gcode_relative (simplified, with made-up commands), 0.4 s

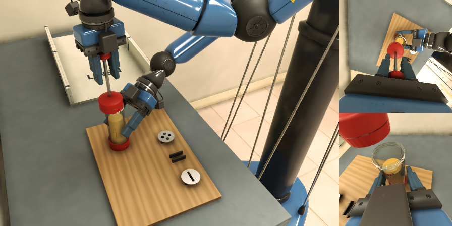R 552 -83 79, 81 32 -50, 37 -93 0, 60. L 567 -58 269, 0 0 -100, -99 -14 0, 31. Base. Camera 715 517 642, -37 -67 -65, -88 48 1

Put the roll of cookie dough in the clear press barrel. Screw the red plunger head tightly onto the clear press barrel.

T1 G91 G1 X0.0 Y0.0 Z0.0 A0.0 B0.0 C0.0 S38.3
T2 G91 G1 X-11.0 Y-21.3 Z-12.3 A0.3 B-0.1 C1.2 S20.8
